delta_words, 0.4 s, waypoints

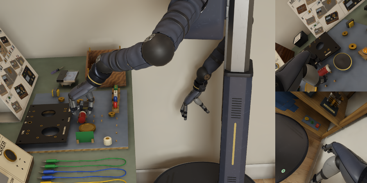R 254 1125 2025, 33 94 -4, -94 33 11, 96, tips 15 -12 123, 21 106 124, 4 106 125, -13 107 122, -28 104 102. L -233 796 1478, 1 100 0, 100 -1 3, 21, tips 15 -22 125, 15 -72 125, 6 -44 74, -10 -41 66, -21 -39 59. Base. Camera 1658, -2 44 90, 100 4 0

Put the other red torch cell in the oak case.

R right 0t500500500i500500500r500500500 L down 15 tipaway 0t501500500i499500500m500500500r500500500l500500500 B500500500
